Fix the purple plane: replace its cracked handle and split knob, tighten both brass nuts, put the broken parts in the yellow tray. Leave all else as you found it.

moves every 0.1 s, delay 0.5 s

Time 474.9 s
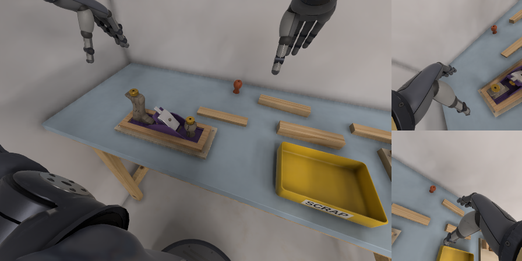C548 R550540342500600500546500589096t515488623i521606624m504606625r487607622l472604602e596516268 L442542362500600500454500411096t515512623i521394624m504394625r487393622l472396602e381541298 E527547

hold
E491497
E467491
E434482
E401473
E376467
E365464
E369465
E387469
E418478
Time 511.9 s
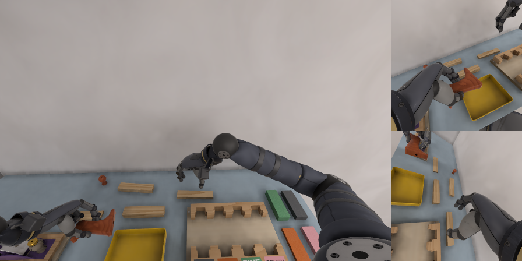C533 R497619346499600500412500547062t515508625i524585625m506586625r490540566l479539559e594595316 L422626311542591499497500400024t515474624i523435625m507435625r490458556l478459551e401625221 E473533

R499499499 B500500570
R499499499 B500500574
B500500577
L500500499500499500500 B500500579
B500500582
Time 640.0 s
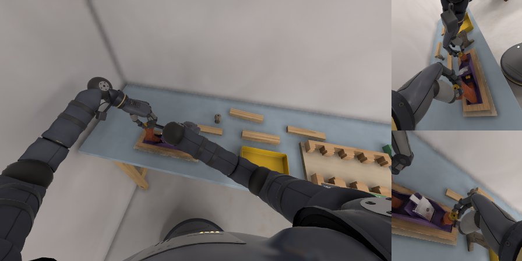C555 R491649343500600500539500592010t510535623i524565626m505555623r490543556l478542551e552622287 L447636352500600500400500494009t517465623i522446623m505436625r490457556l478458551e399595281 E491555

Rt506493501i499500500m501511502l500499503 Lt495507500i501489501m501500500r500502507l501502505
Rt504497501m501505501r500499506l501499505 Lt497503500i501494501l501501503
Rt501499501 Li500498501r500501503
Rt500498500i500502499m500502500r500500504l500500503 Lt500503500i500498500m500497500r500500502l500500502
Rt500498500l500500502 Lt500502500i500498500m500497500r500500502
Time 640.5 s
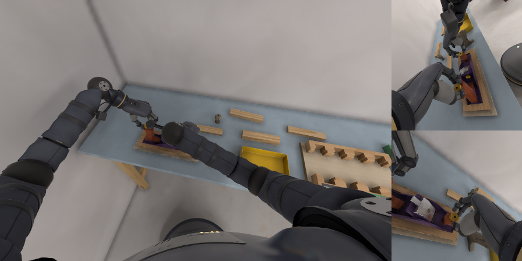C555 R490649343500600500539500592023t511528623i524570625m505563623r490542557l478541552e552622287 L448636352500600500400500495023t518472624i523438624m505430625r490458557l478459552e399595280 E491555

Ri500502500r500500502 Lr500500502
Rr500500502 Lr500500502l500500502
R502492499501499501500t500493500i500507500m500507500l501500501 L499493498500499500500t500502500i500497500m500498500
R506475498503497503500i500507500e512498505 L497477494500496500500
R517467493507493508500l500499501e532500500 L492465486500490500500t500508500i500493500m500493500l501500501
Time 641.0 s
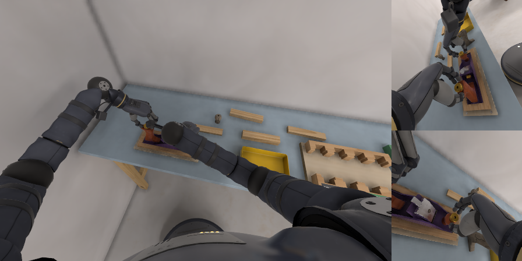C555 R490649343500600500539500592032t515523624i524570625m506571625r490541564l478540557e551622287 L447636352500600500400500494032t515477624i524430625m506430625r490459563l478461556e399595280 E491555

R536473485512488514500l500499501 L484465472500481501500t500513500i500488500m500488500l501500501
R551484478515485518500 L480470461500476500500
R556493476514484520500 L482473460500476500500
R554499477513484520500e606468445 L484477466500479500500
R550502480511485519500e598448448 L487483475499484500500m500499500
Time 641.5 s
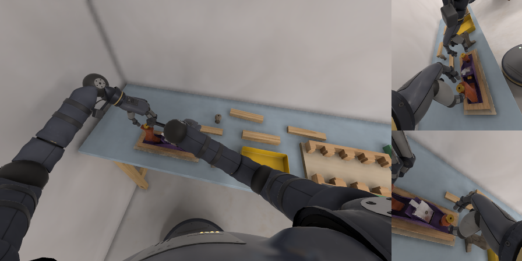C555 R492642343496600503536498593046t515516624i524578625m506578625r490541566l479540559e554622288 L447630350500600500401500490038t515480624i524426625m506426625r490459566l478461558e397594279 E491555

R547504483509486519500 L489488482499488499500
R540512487508486519500 L492493489499492499500
R531523489507486519500
R517528492505488516500
R502528497503492511500
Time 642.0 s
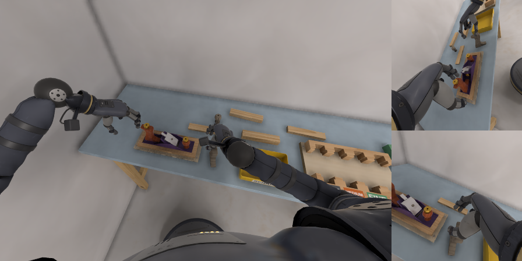C555 R517636333460589521513482598048t515515624i524579625m506579625r490541566l479539560e600617268 L436615333499600501412500452062t515492624i524415625m506415625r490459566l479461559e379590260 E491555

R495518501502496506500
R496507501
hold
hold
hold
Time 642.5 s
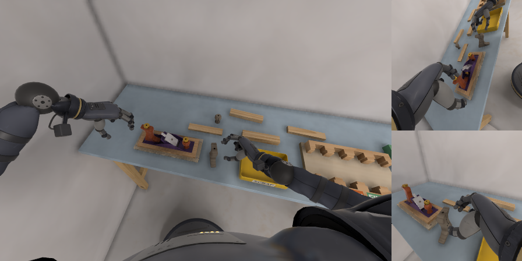C555 R532645327430569518497472596048t515515624i524579625m506579625r490541566l479539560e625596245 L434612329500600500417500444063t515492624i524415625m506415625r490459566l479461559e375588252 E491555

hold
hold
hold
hold
hold
